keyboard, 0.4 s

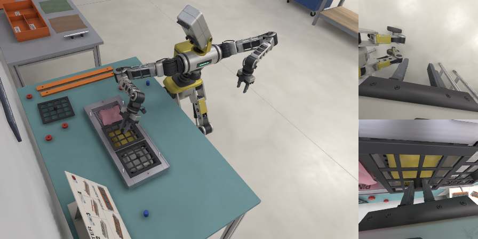R -200 1194 1009, -36 82 -45, 78 0 -63, 21. L 513 1125 1365, 0 100 0, 55 0 -84, 50. Base. Camera 1267, 7 73 68, 100 -9 0

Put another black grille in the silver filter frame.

R> f9 x20
